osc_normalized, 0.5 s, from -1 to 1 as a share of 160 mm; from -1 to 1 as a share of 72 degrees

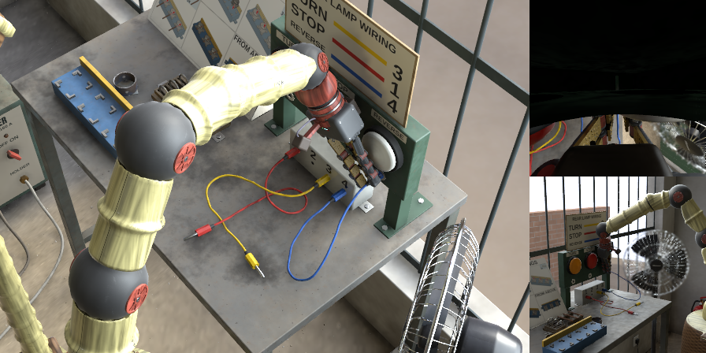R 654 136 1002, 30 -41 -86, 16 -87 47, 15. Camera -30 -650 2345, 30 52 -80, 86 -51 0

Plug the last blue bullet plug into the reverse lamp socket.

[-0.002, -0.002, 0.001, 0.003, -0.003, 0.003, 0.57]
